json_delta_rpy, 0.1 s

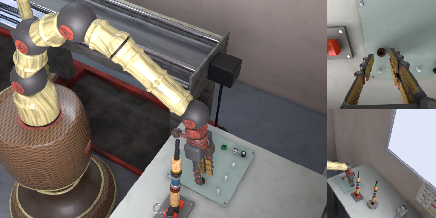R 696 -194 44, 16 -7 -98, 34 94 0, 37. Camera 707 -914 1166, -13 65 -75, 98 20 0

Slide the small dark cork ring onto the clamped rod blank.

{"arm": {"position": {"x": 0.2, "y": -0.3, "z": -5.4}}}
